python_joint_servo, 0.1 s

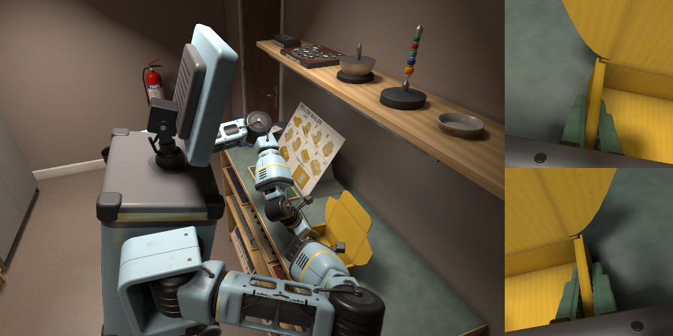R joints 103 32 -118 119 26 -75 110, 494 -131 30, 71 -1 -70, -3 -100 -1, 10. L joints 111 15 -126 112 36 -71 118, 493 60 22, 69 0 -73, -2 -100 -3, 9. Torso joints 488. Base. Camera 79 -664 848, 21 81 -55, 96 -27 -3
right.servo_j([1.799, 0.561, -2.054, 2.085, 0.459, -1.310, 1.913])
right.gripper.move(0.010)
left.servo_j([1.940, 0.253, -2.201, 1.957, 0.634, -1.236, 2.056])
left.gripper.move(0.009)
torso.move(0.488)
base.move(0.000, 0.000, 0.000)

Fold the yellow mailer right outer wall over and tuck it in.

right.servo_j([1.783, 0.547, -2.063, 2.059, 0.454, -1.325, 1.913])
right.gripper.move(0.008)
left.servo_j([1.923, 0.231, -2.222, 1.940, 0.601, -1.261, 2.068])
left.gripper.move(0.001)
torso.move(0.486)
